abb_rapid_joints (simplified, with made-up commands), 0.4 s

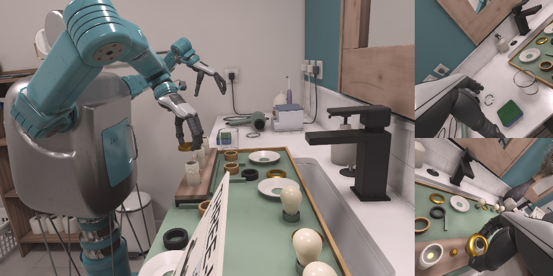R joints 135 25 -108 128 91 -100 142, 414 -143 154, 0 -1 -100, 69 -72 1, 51, tips 15 12 125, 24 78 125, 7 78 125. L joints 124 81 -83 129 -95 87 -132, 428 333 227, 0 0 -100, -100 0 0, 96, tips 15 12 123, 21 -106 124, 4 -106 125. Torso joints 253. Base. Camera 567 -836 368, -14 95 -28, 99 11 -9
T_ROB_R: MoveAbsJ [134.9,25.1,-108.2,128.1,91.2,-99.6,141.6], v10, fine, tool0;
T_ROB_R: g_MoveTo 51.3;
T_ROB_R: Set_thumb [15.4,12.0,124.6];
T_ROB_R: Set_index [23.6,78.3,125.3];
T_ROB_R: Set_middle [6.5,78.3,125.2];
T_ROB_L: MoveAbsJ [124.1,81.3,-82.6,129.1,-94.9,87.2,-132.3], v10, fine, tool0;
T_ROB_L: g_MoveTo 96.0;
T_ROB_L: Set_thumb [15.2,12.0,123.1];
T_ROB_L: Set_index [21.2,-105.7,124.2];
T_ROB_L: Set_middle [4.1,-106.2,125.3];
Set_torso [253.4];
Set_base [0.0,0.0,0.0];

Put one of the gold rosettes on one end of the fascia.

T_ROB_R: MoveAbsJ [133.9,5.6,-105.9,112.0,96.7,-98.8,144.5], v300, fine, tool0;
T_ROB_R: g_MoveTo 36.8;
T_ROB_R: Set_thumb [16.3,26.9,123.3];
T_ROB_R: Set_index [22.8,71.5,124.8];
T_ROB_R: Set_middle [6.5,71.9,124.0];
T_ROB_L: MoveAbsJ [124.2,81.4,-82.5,129.1,-94.7,87.2,-132.3], v10, fine, tool0;
